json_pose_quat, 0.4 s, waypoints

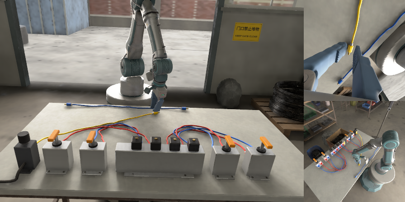R 310 139 850, -25 -11 -96, -88 -38 27, 22. Base. Camera 1413 101 1369, -91 2 -40, 0 100 4
{"arm": {"position": [0.310, 0.139, 0.850], "rotation": [0.116, 0.828, -0.543, -0.075], "gripper": 0.022}, "base": [0.000, 0.000, 0.000]}

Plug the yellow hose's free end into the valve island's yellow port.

{"arm": {"position": [0.301, 0.134, 0.809], "rotation": [0.120, 0.842, -0.520, -0.073]}}
